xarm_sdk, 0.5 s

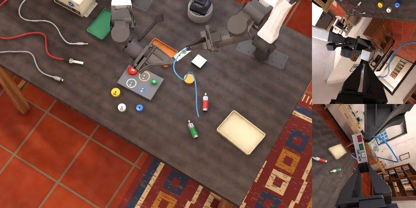R 406 66 307, 17 97 -19, 33 13 94, 21. L 355 105 343, 53 -79 -29, 70 61 -37, 8. Camera 1154 409 1799, -36 -19 -91, -45 89 -1
right.set_servo_cartesian([406.2, 65.5, 307.0, 101.5, -17.4, 166.8])
right.set_gripper_position(242)
left.set_servo_cartesian([355.4, 104.5, 342.9, -128.0, 61.8, 179.3])
left.set_gripper_position(91)

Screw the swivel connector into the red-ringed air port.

right.set_servo_cartesian([412.4, 85.2, 307.0, 94.5, -20.3, 185.8])
right.set_gripper_position(129)
left.set_servo_cartesian([357.1, 103.0, 347.9, -104.5, 67.9, 179.0])
left.set_gripper_position(0)
